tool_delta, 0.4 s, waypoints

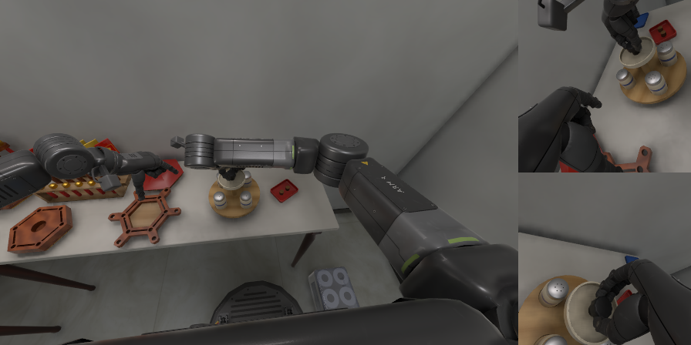R -95 487 394, -1 100 0, 46 0 89, 22, tips 11 28 124, 23 64 125, 7 66 125, -10 43 56, -22 42 51. L -297 451 324, 0 100 0, -59 0 -80, 72, tips 15 12 123, 16 -106 124, 7 -44 74, -10 -40 66, -22 -39 60. Base. Head -6 50. Camera 654, 0 78 63, 100 0 0

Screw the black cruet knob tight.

R498501500499500508486t514534485i498484495m499486494r500500500l501500500 L500500500500500500499t500499500i499500500m500500500r500500499l501499499 B500500500 E500499
